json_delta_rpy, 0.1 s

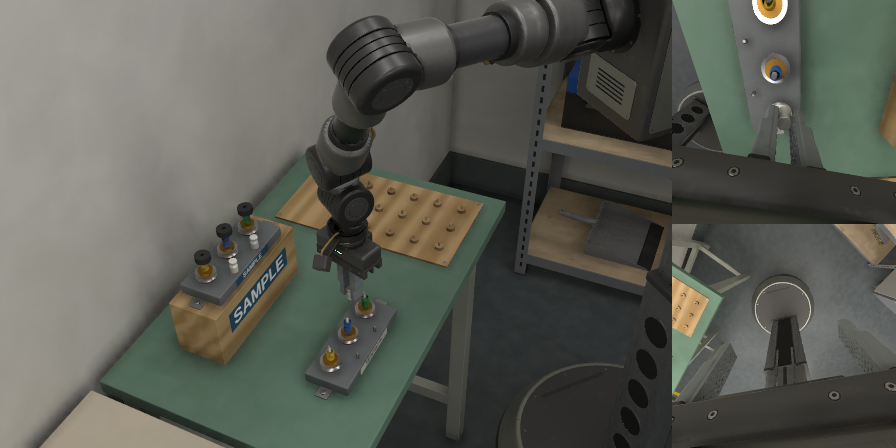R 306 -81 478, 0 0 -100, 0 -100 0, 110. L 86 635 103, 0 0 -100, 91 41 0, 14. Base. Camera -889 1000 1125, 72 -26 -64, -37 -93 -5

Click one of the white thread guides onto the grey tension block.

{"left": {"position": {"x": -20.0, "y": 5.3, "z": -7.1}, "grip": 0.06}}
